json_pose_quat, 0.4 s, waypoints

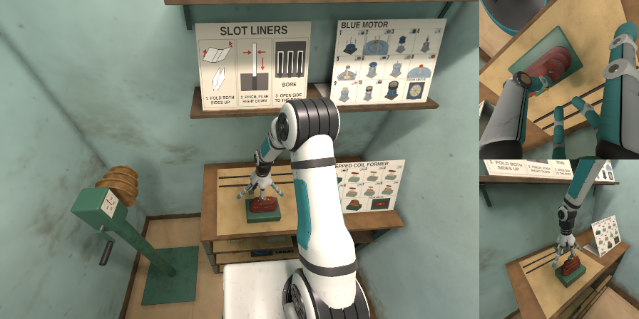R 550 42 973, 0 0 -100, 100 1 0, 49, tips 0 -34 147, 110 -36 131, 18 25 146, -19 25 146, -105 -34 136. Base. Camera 21 183 1805, 67 -5 -74, -7 -100 0
{"arm": {"position": [0.550, 0.042, 0.973], "rotation": [0.001, 0.705, 0.709, -0.001], "gripper": 0.049, "thumb": [0.000, -0.034, 0.147], "index": [0.110, -0.036, 0.131], "middle": [0.018, 0.025, 0.146], "ring": [-0.019, 0.025, 0.146], "little": [-0.105, -0.034, 0.136]}, "base": [0.000, 0.000, 0.000]}

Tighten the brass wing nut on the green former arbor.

{"arm": {"position": [0.559, 0.006, 0.972], "rotation": [0.001, 0.706, 0.709, 0.002], "gripper": 0.046, "thumb": [0.000, -0.030, 0.146], "index": [0.113, -0.037, 0.128], "little": [-0.110, -0.036, 0.131]}}
